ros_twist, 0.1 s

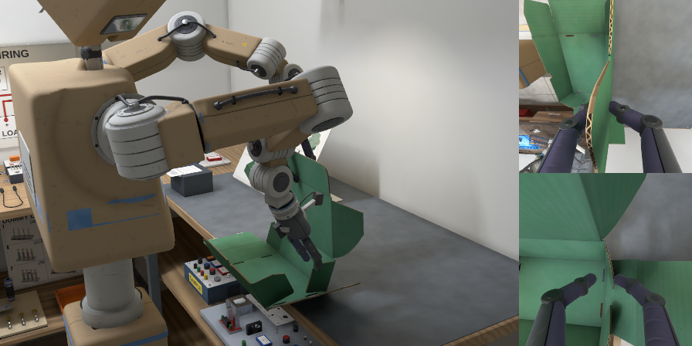R 415 -119 94, 44 6 -90, 2 -100 -6, 25, tips 0 -22 146, 0 20 146. L 473 36 232, -6 -30 -95, 100 2 -7, 0, tips 0 11 144, 0 -2 144. Base. Camera -185 -1086 659, 42 85 -30, 89 -45 -2

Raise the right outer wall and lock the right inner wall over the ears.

right_twist: {linear: {x: 0.003, y: 0.002, z: -0.074}, angular: {x: 0.00, y: 0.00, z: 0.00}}
right_gripper: {position: 0.025}
right_thumb: {thumb_x: 0.000, thumb_y: 0.000, thumb_z: 0.000}
right_index: {index_x: 0.000, index_y: 0.000, index_z: 0.000}
left_twist: {linear: {x: 0.000, y: 0.000, z: 0.000}, angular: {x: 0.00, y: 0.00, z: 0.00}}
left_gripper: {position: 0.000}
left_thumb: {thumb_x: 0.000, thumb_y: 0.000, thumb_z: 0.000}
left_index: {index_x: 0.000, index_y: 0.000, index_z: 0.000}
cmd_vel: {linear: {x: 0.000, y: 0.000}, angular: {z: 0.00}}
